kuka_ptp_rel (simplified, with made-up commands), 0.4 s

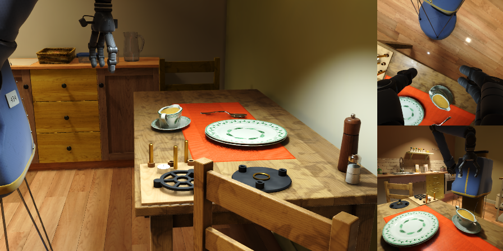R joints 145 3 -98 117 -52 46 104, 412 214 1035, -4 1 -100, -38 92 2, 98, tips 0 -66 177, 15 55 178, -15 55 178. Torso joints 453. Base. Camera 430 -1298 1254, 18 94 -29, 98 -18 1

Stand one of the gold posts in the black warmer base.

PTP_REL {A1 -0.80, A2 6.04, A3 -7.44, A4 3.68, A5 1.14, A6 -2.11, A7 -17.65}
GRIP(66.8)
SET_thumb({thumb_x 0.0, thumb_y 10.9, thumb_z 0.0})
SET_index({index_x 0.0, index_y -13.7, index_z 0.0})
SET_middle({middle_x 0.0, middle_y -13.7, middle_z 0.0})
